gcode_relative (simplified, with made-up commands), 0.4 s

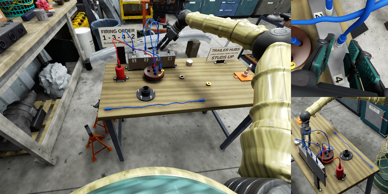R 994 -411 176, 36 42 -83, 74 -68 -2, 30. Base. Camera 128 -25 619, 66 -20 -72, -29 -96 0

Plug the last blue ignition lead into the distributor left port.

G91 G1 X-46.4 Y6.0 Z39.5 A-0.6 B10.0 C-11.5 S34.2
